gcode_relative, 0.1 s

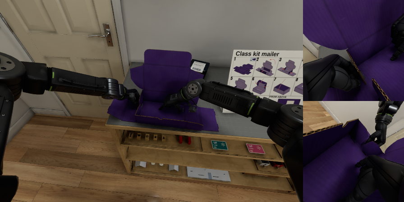R 572 -38 10, 14 -3 -99, 10 99 -2, 61, tips 14 -10 102, 13 91 103, 5 36 62, -8 33 56, -18 32 50. L 588 132 26, -5 -31 -95, -99 14 1, 5, tips 13 -31 105, 20 -49 105, 5 -48 105, -8 -34 55, -18 -33 50. Base. Head 6 46. Camera 130 10 529, 69 7 -72, 11 -99 0

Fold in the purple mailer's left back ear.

T1 G91 G1 X0.0 Y0.0 Z0.0 A0.0 B0.0 C0.0 S45.8
T2 G91 G1 X-0.3 Y-10.3 Z0.1 A2.6 B-1.6 C2.1 S4.5
